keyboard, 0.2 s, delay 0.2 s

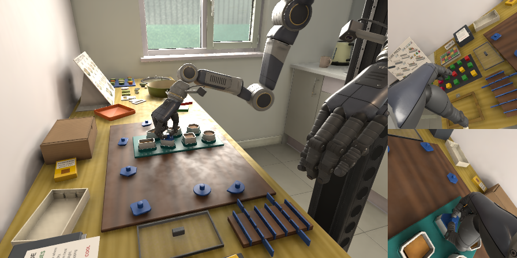R -97 366 743, 0 100 0, -72 0 -69, 3, tips 17 33 106, 18 57 108, 6 45 63, -11 43 56, -22 42 51. L 211 180 299, 0 100 0, 92 0 40, 96, tips 15 12 123, 21 -106 124, 4 -106 125, -13 -107 122, -28 -104 102. Base. Camera 1278, 0 41 91, 100 1 0

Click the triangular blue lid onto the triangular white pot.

R> r1 x3 thumb 0 -3 1 index 0 3 1
